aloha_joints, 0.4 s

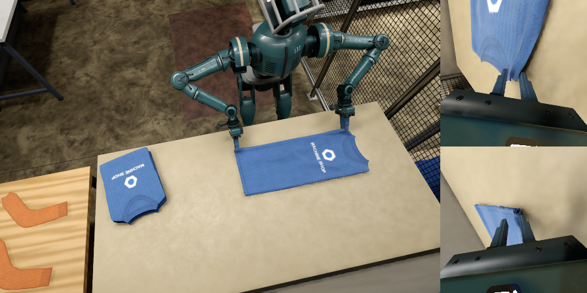R joints 66 80 -99 134 -162 55 170, 419 -298 838, 69 1 -73, -73 -1 -69, 25. L joints 41 83 -73 133 -162 52 -13, 420 320 838, 69 1 -72, -72 -1 -69, 26. Torso joints 356. Base. Camera 977 -443 2015, -44 4 -90, 19 98 -5
[0.722, 1.441, -1.271, 2.316, -2.823, 0.916, -0.229, 0.24, 1.157, 1.392, -1.723, 2.335, -2.830, 0.951, 2.975, 0.23, 0.356, 0.000, 0.000, 0.000]

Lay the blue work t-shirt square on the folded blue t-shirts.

[0.775, 1.495, -1.233, 2.385, -2.622, 0.977, -0.331, 0.28, 1.217, 1.440, -1.682, 2.405, -2.635, 1.014, 2.866, 0.28, 0.356, 0.000, 0.000, 0.000]
